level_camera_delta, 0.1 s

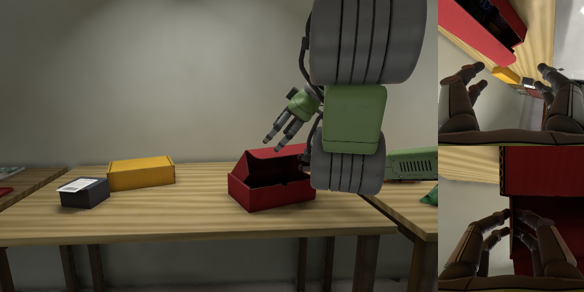R 294 274 917, -39 20 90, -91 5 -41, 0, tips 18 -6 146, 18 7 145, -18 5 145, -18 -9 145. L 161 143 738, -47 76 45, -42 26 -87, 90, tips 18 53 147, 18 -53 147, -18 -53 147, -18 53 147. Base. Camera 402, -1 23 97, 100 3 0

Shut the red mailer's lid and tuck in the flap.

R500499500501500501501t500515492i499484492m499476484r499511495 L501487520494487488501t500499500m500499500r500500500
